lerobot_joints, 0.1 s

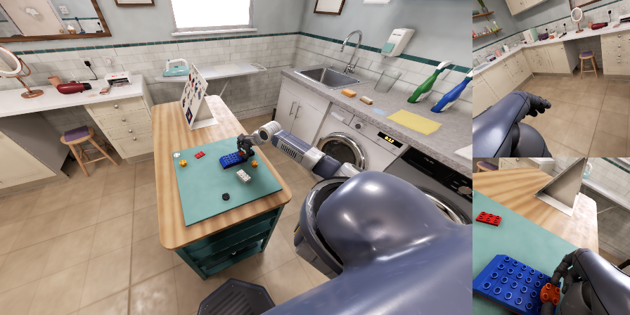R joints 73 64 -83 82 63 -52 21, 564 -378 41, 6 21 -98, 99 -16 2, 18, tips 16 21 107, 18 63 108, 6 45 65, -10 42 58, -21 41 53. L joints -37 -58 133 139 96 -90 27, 233 390 245, 35 -17 -92, -79 -58 -19, 96, tips 15 12 123, 21 -106 124, 4 -106 125, -13 -107 122, -28 -104 102. Torso joints 589. Base. Head -33 45. Camera 99 -44 592, 59 -39 -71, -55 -84 0
{"right_j1.pos": 72.5, "right_j2.pos": 63.9, "right_j3.pos": -82.9, "right_j4.pos": 81.7, "right_j5.pos": 62.7, "right_j6.pos": -52.5, "right_j7.pos": 20.6, "right_grip.pos": 18, "right_thumb_x.pos": 16.2, "right_thumb_y.pos": 21.0, "right_thumb_z.pos": 106.9, "right_index_x.pos": 17.6, "right_index_y.pos": 63.0, "right_index_z.pos": 108.5, "right_middle_x.pos": 6.4, "right_middle_y.pos": 44.6, "right_middle_z.pos": 65.0, "right_ring_x.pos": -10.2, "right_ring_y.pos": 42.5, "right_ring_z.pos": 58.3, "right_little_x.pos": -21.3, "right_little_y.pos": 40.8, "right_little_z.pos": 53.0, "left_j1.pos": -36.6, "left_j2.pos": -57.6, "left_j3.pos": 132.6, "left_j4.pos": 138.9, "left_j5.pos": 96.0, "left_j6.pos": -89.5, "left_j7.pos": 26.7, "left_grip.pos": 100, "left_thumb_x.pos": 15.0, "left_thumb_y.pos": 12.0, "left_thumb_z.pos": 123.1, "left_index_x.pos": 21.1, "left_index_y.pos": -105.6, "left_index_z.pos": 124.2, "left_middle_x.pos": 4.0, "left_middle_y.pos": -106.2, "left_middle_z.pos": 125.3, "left_ring_x.pos": -12.6, "left_ring_y.pos": -106.9, "left_ring_z.pos": 121.5, "left_little_x.pos": -28.2, "left_little_y.pos": -104.4, "left_little_z.pos": 102.2, "t1.pos": 588.9, "forward.pos": 0.0, "left.pos": 0.0, "turn_left.pos": 0.0, "pan.pos": -33.2, "tilt.pos": 45.3}

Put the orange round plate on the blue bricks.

{"right_j1.pos": 72.5, "right_j2.pos": 63.9, "right_j3.pos": -82.9, "right_j4.pos": 81.7, "right_j5.pos": 62.6, "right_j6.pos": -52.6, "right_j7.pos": 20.7, "right_grip.pos": 17, "right_thumb_x.pos": 16.2, "right_thumb_y.pos": 21.1, "right_thumb_z.pos": 106.4, "right_index_x.pos": 17.6, "right_index_y.pos": 62.5, "right_index_z.pos": 108.0, "right_middle_x.pos": 6.4, "right_middle_y.pos": 44.6, "right_middle_z.pos": 64.2, "right_ring_x.pos": -10.2, "right_ring_y.pos": 42.4, "right_ring_z.pos": 57.3, "right_little_x.pos": -21.4, "right_little_y.pos": 40.8, "right_little_z.pos": 52.0, "left_j1.pos": -36.6, "left_j2.pos": -57.6, "left_j3.pos": 132.7, "left_j4.pos": 138.9, "left_j5.pos": 96.0, "left_j6.pos": -89.5, "left_j7.pos": 26.8, "left_grip.pos": 100, "left_thumb_x.pos": 15.0, "left_thumb_y.pos": 12.0, "left_thumb_z.pos": 123.1, "left_index_x.pos": 21.1, "left_index_y.pos": -105.6, "left_index_z.pos": 124.2, "left_middle_x.pos": 4.0, "left_middle_y.pos": -106.2, "left_middle_z.pos": 125.3, "left_ring_x.pos": -12.6, "left_ring_y.pos": -106.9, "left_ring_z.pos": 121.5, "left_little_x.pos": -28.2, "left_little_y.pos": -104.3, "left_little_z.pos": 102.2, "t1.pos": 588.7, "forward.pos": 0.0, "left.pos": 0.1, "turn_left.pos": 0.0, "pan.pos": -33.2, "tilt.pos": 45.3}
